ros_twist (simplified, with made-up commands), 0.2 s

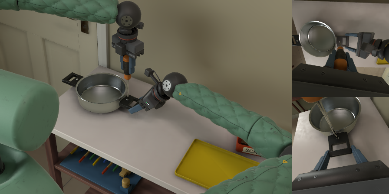R 754 108 47, -2 69 -73, 100 3 0, 66. L 749 150 203, 2 0 -100, -19 -98 0, 28. Base. Camera -202 -455 972, 68 38 -62, 51 -86 4

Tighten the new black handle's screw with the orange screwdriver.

right_twist: {linear: {x: 0.000, y: 0.000, z: 0.000}, angular: {x: 0.00, y: 0.00, z: 0.00}}
right_gripper: {position: 0.056}
left_twist: {linear: {x: 0.005, y: 0.001, z: 0.000}, angular: {x: -0.02, y: 0.03, z: -0.04}}
left_gripper: {position: 0.000}
cmd_vel: {linear: {x: 0.000, y: 0.000}, angular: {z: 0.00}}
